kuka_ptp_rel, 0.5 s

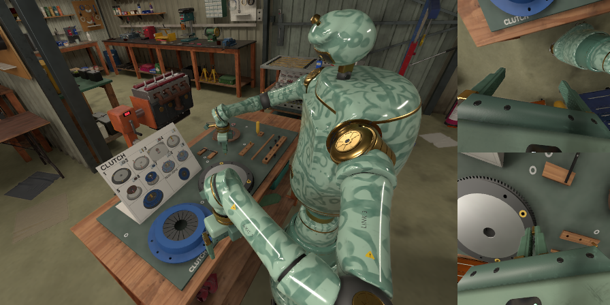R joints 56 39 -60 99 104 -121 88, 460 -211 108, 0 0 -100, 8 -100 0, 7. L joints 48 75 -44 127 124 -121 36, 344 351 207, 0 1 -100, -79 -62 0, 110. Torso joints 417. Base. Camera 266 664 750, 16 -79 -59, -99 -15 -7

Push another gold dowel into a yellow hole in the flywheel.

R: PTP_REL {A1 -0.67, A2 -6.37, A3 0.23, A4 -7.97, A5 -5.02, A6 1.87, A7 -3.52}
R: GRIP(0.0)
L: PTP_REL {A1 -0.08, A2 0.00, A3 0.03, A4 -0.10, A5 -0.07, A6 0.08, A7 -0.15}
